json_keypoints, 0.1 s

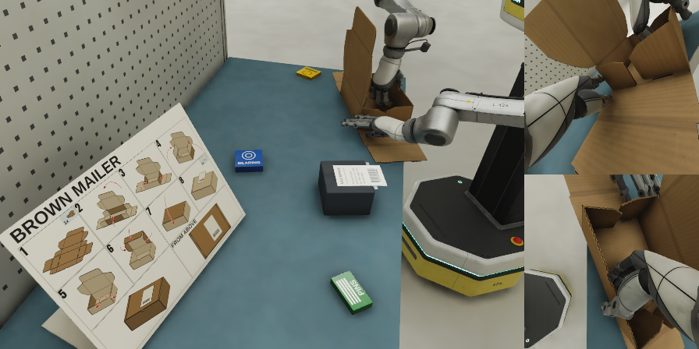R 500 -37 881, -50 -24 -83, 76 35 -55, 39, tips 14 22 134, 24 77 135, 7 78 135, -11 80 131. L 658 161 840, 16 -31 -94, -45 82 -34, 51, tips 26 -88 116, 34 -153 107, 6 -160 117, -25 -154 108. Base. Camera 1214 1033 1540, -19 -75 -63, -97 24 0
{"right": {"points": [559.4, -7.9, 980.8, 477.4, -46.8, 896.9, 522.2, -26.2, 864.4], "thumb": [13.9, 21.9, 133.9], "index": [24.4, 76.6, 135.3], "middle": [6.6, 77.7, 135.1], "ring": [-11.2, 80.3, 131.1]}, "left": {"points": [638.9, 197.4, 952.6, 641.9, 190.1, 827.6, 674.4, 131.4, 852.3], "thumb": [26.4, -88.5, 115.9], "index": [33.9, -152.6, 107.5], "middle": [5.9, -159.7, 117.3], "ring": [-24.6, -154.3, 107.9]}, "base": [0.0, 0.0, 0.000]}

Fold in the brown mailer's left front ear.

{"right": {"points": [560.2, -9.3, 967.8, 466.6, -53.0, 893.6, 529.4, -23.6, 845.2], "thumb": [13.7, 22.4, 133.8], "index": [27.9, 106.0, 134.8], "middle": [8.6, 101.7, 138.1], "ring": [-11.2, 80.5, 131.1]}, "left": {"points": [638.7, 199.4, 957.5, 641.1, 194.9, 832.0, 677.7, 135.5, 856.7], "index": [42.9, -157.6, 97.0], "middle": [6.0, -163.3, 112.6], "ring": [-24.6, -154.0, 108.0]}, "base": [-0.1, 0.0, 0.000]}
